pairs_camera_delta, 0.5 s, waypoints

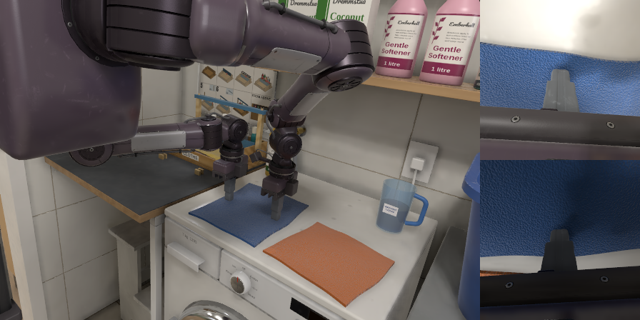R 98 149 915, -7 93 36, 58 -26 77, 0. L -32 106 1000, -6 93 37, 58 -27 77, 0. Base. Camera 1321, 8 -93 -35

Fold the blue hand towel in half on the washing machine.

R: position x=-1 y=-4 z=-1 rotation rx=+0.1 ry=+0.0 rz=+0.0 grip=+1 | L: position x=+0 y=-4 z=-2 rotation rx=+0.1 ry=+0.0 rz=+0.0 | base forward=+0 left=+0 turn_left=+0.0
